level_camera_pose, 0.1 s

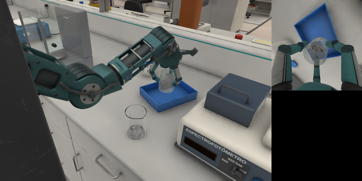R 129 396 688, 10 95 30, -45 31 -83, 59, tips 0 -37 152, 32 19 152, -34 20 152. Camera 504, 0 56 83, 100 0 0
R532599422510595530455531417059t500500500i500500500m500500500

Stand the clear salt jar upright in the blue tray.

R532602422510595530454531417045t500513497i484491495m518490495
